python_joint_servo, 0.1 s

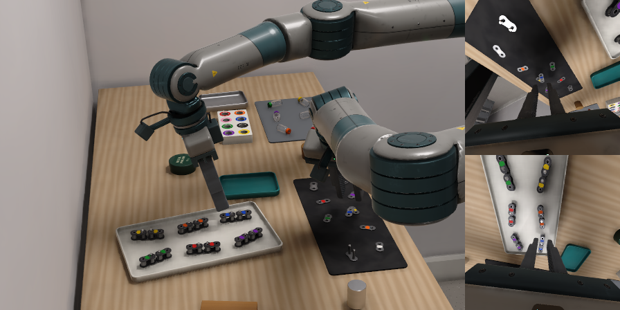R joints 90 -7 -97 33 -77 99 28, 711 22 56, -25 -5 -97, 22 -98 0, 24. L joints 92 34 -101 119 -78 54 -33, 461 4 54, -18 -47 -86, 93 -37 0, 24. Torso joints 615. Camera 644 1284 809, 3 -89 -46, -100 -1 -4
right.servo_j([1.573, -0.120, -1.689, 0.580, -1.350, 1.733, 0.484])
right.gripper.move(0.024)
left.servo_j([1.610, 0.591, -1.766, 2.078, -1.355, 0.941, -0.572])
left.gripper.move(0.024)
torso.move(0.615)

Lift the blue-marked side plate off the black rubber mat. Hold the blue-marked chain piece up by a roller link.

right.servo_j([1.571, -0.122, -1.690, 0.577, -1.350, 1.733, 0.482])
left.servo_j([1.608, 0.592, -1.768, 2.079, -1.360, 0.937, -0.567])
